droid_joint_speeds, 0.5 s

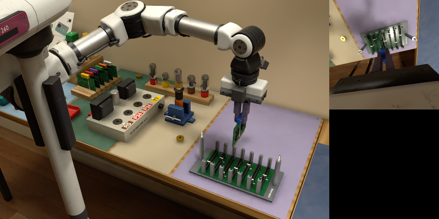R joints 30 105 91 87 76 89 -100, 400 -544 202, 1 -1 -100, -27 -96 0, 9. Torso joints 646. Base. Camera -398 -576 751, 80 25 -55, 27 -96 -4

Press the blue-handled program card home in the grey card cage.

[0.04, -0.07, 0.07, -0.03, 0.05, -0.05, -0.02, 1.00, 0.000, 0.000, 0.000, 0.000]
